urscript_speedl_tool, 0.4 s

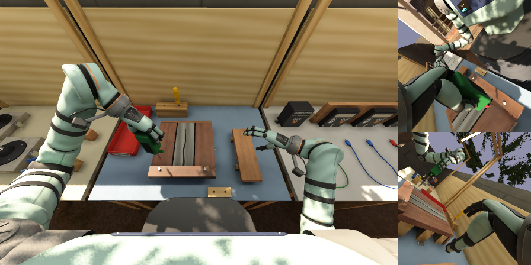R 207 436 271, -54 77 34, -65 -64 40, 75, tips 13 -4 104, 18 83 105, 3 83 105. L -155 352 223, -1 100 -3, -98 0 21, 36, tips 13 -14 105, 17 -62 105, 3 -63 105. Base. Head 0 52. Camera 1455, 0 81 58, 100 0 0

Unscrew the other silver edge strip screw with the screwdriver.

speedl(in_tool([0.071, 0.140, 0.123, 0.01, 0.03, -0.03]), a=5) # right
rq_move(18) # right
set_thumb([0.000, 0.000, 0.000]) # right
set_index([0.000, 0.000, 0.000]) # right
set_middle([0.000, 0.000, 0.000]) # right
speedl(in_tool([-0.197, -0.053, -0.007, -0.01, 0.01, 0.29]), a=5) # left
rq_move(189) # left
set_thumb([0.000, 0.000, 0.000]) # left
set_index([0.000, 0.000, 0.000]) # left
set_middle([0.000, 0.000, 0.000]) # left
set_base([0.000, 0.000, 0.000])
set_head([0.00, 0.00])
